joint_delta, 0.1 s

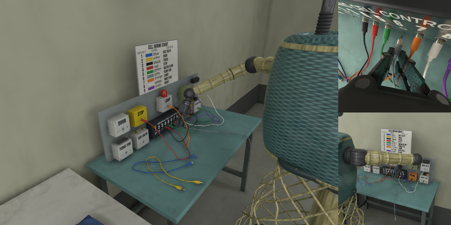R joints 80 46 75 88 -78 -47 34, 808 -187 63, 9 42 -90, 3 -91 -42, 14. Torso joints 754. Base. Camera -26 971 775, 58 -71 -40, -79 -61 -3

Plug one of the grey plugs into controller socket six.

R501494497493494512514486 B500500500
